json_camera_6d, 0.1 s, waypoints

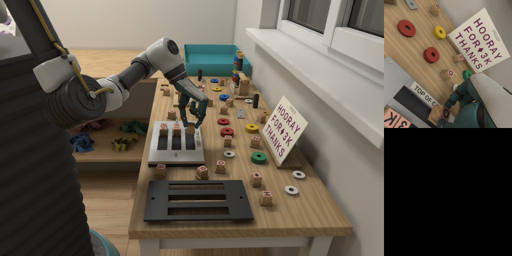R -1 -13 876, -13 97 21, 99 11 10, 8, tips 15 31 124, 15 63 125, 6 45 63, -10 42 56, -22 42 51. Base. Camera 473, 2 -89 -46
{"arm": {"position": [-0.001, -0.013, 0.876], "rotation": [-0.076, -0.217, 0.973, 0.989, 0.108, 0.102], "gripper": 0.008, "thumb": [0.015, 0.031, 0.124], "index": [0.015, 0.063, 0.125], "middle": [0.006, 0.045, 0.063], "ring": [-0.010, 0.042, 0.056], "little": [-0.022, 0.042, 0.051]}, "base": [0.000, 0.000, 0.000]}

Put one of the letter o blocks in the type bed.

{"arm": {"position": [-0.003, 0.002, 0.882], "rotation": [-0.076, -0.217, 0.973, 0.989, 0.108, 0.101], "gripper": 0.000, "thumb": [0.016, 0.043, 0.121], "index": [0.017, 0.051, 0.122], "middle": [0.007, 0.044, 0.064], "ring": [-0.010, 0.041, 0.057], "little": [-0.022, 0.041, 0.051]}, "base": [0.000, 0.000, 0.000]}
